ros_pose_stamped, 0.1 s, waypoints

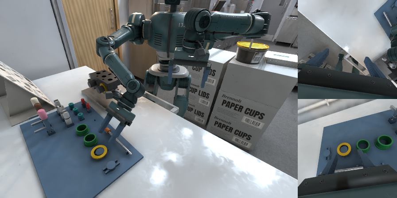R 685 -156 62, 65 -38 -65, -52 -85 -3, 62. L 515 110 234, 0 0 -100, 0 -100 0, 110. Base. Camera 1039 77 498, -81 -17 -56, -21 98 2
right_pose: {position: {x: 0.6848, y: -0.1564, z: 0.0618}, orientation: {x: 0.874, y: -0.252, z: 0.404, w: 0.102}}
right_gripper: {position: 0.0624}
left_pose: {position: {x: 0.5148, y: 0.1103, z: 0.2340}, orientation: {x: -1.000, y: 0.000, z: 0.000, w: 0.000}}
left_gripper: {position: 0.1100}
base: {forward: 0.0000, left: 0.0000, turn_left: 0.000}

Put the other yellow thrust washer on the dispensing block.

right_pose: {position: {x: 0.6990, y: -0.1451, z: 0.0580}, orientation: {x: 0.853, y: -0.253, z: 0.436, w: 0.137}}
left_pose: {position: {x: 0.5142, y: 0.1099, z: 0.2340}, orientation: {x: -1.000, y: 0.000, z: 0.000, w: 0.000}}
base: {forward: -0.0002, left: 0.0000, turn_left: 0.000}
